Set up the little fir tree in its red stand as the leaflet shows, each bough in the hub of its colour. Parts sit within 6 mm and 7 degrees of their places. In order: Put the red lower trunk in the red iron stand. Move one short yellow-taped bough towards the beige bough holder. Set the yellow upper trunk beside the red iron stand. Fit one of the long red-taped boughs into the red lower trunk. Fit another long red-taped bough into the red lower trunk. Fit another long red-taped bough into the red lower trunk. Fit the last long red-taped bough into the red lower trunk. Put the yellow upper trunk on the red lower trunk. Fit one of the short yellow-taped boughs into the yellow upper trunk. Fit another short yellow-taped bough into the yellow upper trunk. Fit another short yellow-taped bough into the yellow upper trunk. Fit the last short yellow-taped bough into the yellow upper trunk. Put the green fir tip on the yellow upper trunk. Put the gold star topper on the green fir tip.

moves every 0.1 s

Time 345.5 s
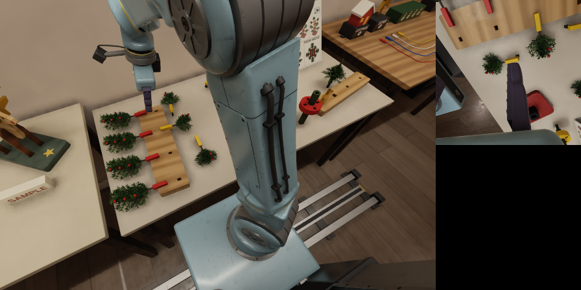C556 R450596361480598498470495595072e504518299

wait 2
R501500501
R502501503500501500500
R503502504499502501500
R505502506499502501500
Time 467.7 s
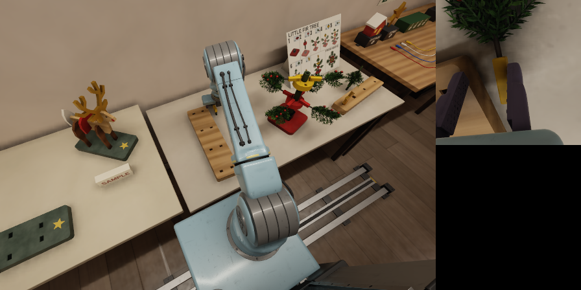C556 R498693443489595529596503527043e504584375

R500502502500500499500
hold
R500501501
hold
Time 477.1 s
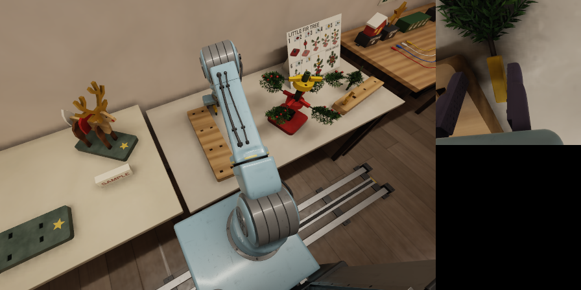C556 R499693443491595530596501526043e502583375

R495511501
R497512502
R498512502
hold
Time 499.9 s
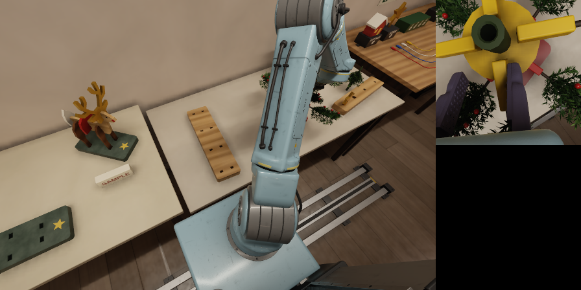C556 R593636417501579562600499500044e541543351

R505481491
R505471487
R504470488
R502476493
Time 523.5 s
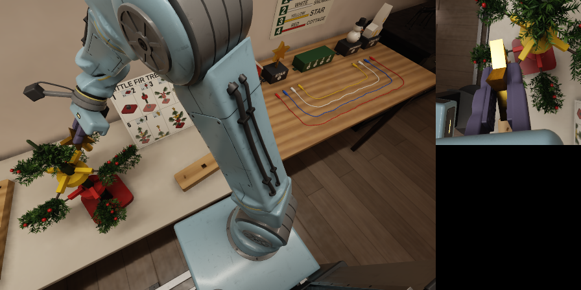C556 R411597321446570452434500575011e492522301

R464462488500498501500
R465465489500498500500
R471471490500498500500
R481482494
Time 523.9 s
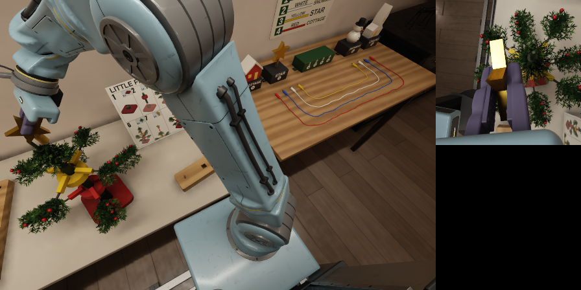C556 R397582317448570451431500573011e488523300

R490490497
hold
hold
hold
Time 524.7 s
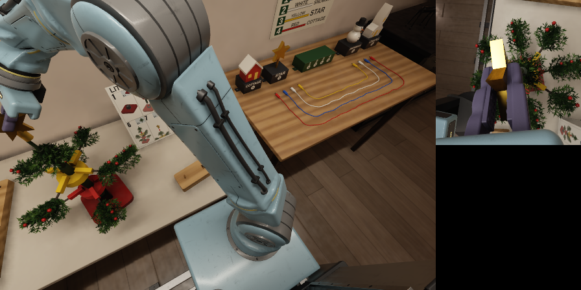C556 R389581318448569450430500572011e482526301

R488508504
R495508502
R500508500501500500500
R500510500
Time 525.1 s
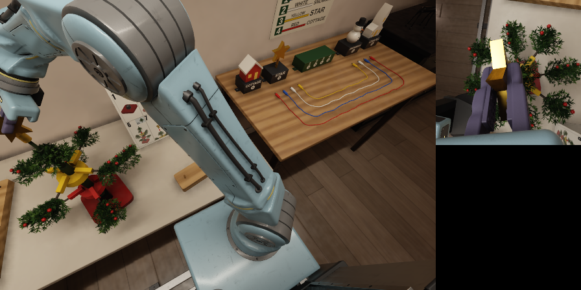C556 R386584319448569450430499572011e479528302

R500513500
R500514500
R500511500
R500506500
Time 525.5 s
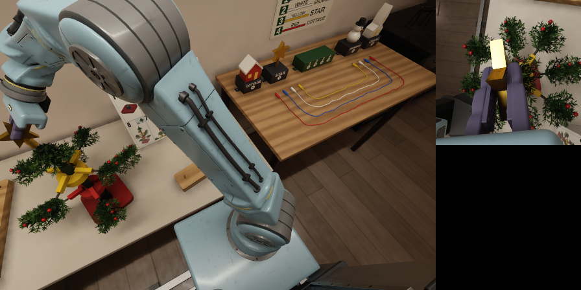C556 R386590319448569450430499572011e477529302

hold
hold
hold
R500502500500500500539
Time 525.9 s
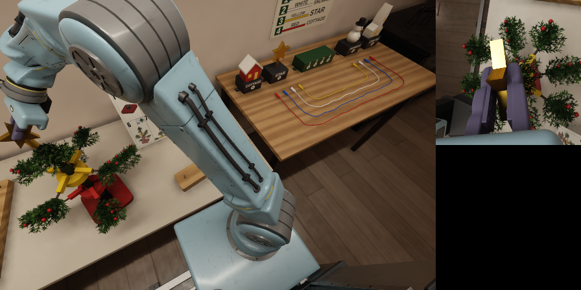C556 R386591319448569450430499572012e477529303

hold
hold
hold
hold
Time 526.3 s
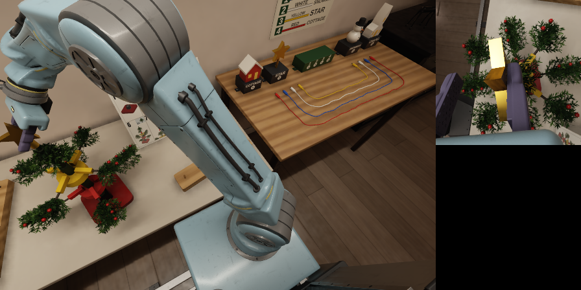C556 R386591319448569450430499572050e477529303

hold
R500499500
R500497502
R502493505
R505486510
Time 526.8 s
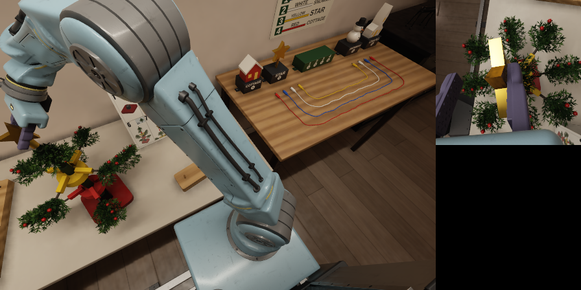C556 R386590320448569450430499572050e478529303

R510477515
R514469519
R518467521
R520466522
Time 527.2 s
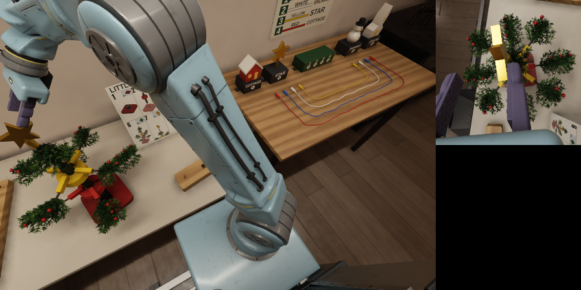C556 R392578327448569450430499572050e483527305

R521466522
R520468521
R517474518
R512482513
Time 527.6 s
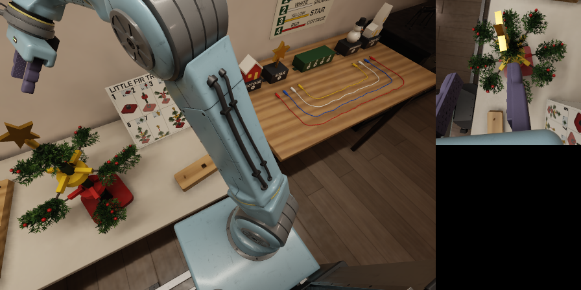C556 R401564336448569451430499572050e488525308

R506491507
R502497502
hold
hold
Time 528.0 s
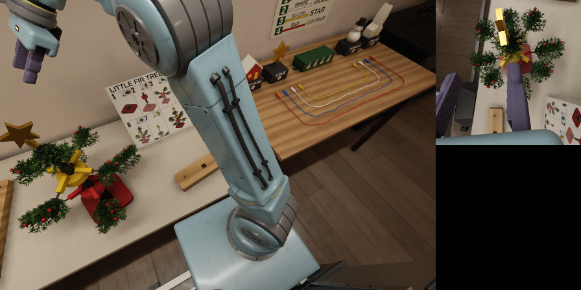C556 R402561338448569450430499572050e489525308

hold
hold
hold
hold
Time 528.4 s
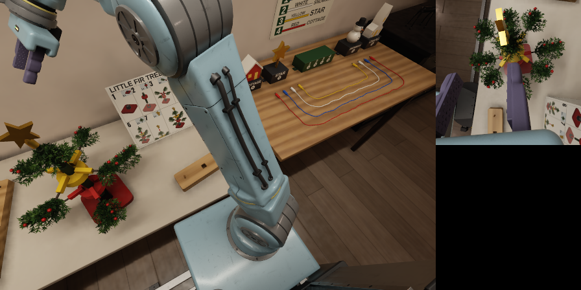C556 R402562338448569450430499572050e489525308

hold
hold
hold
hold
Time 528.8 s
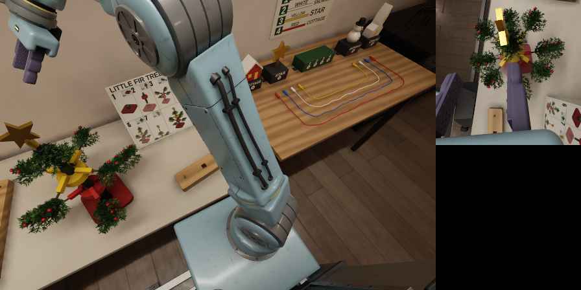C556 R402562338448569450430499572050e489525308

done
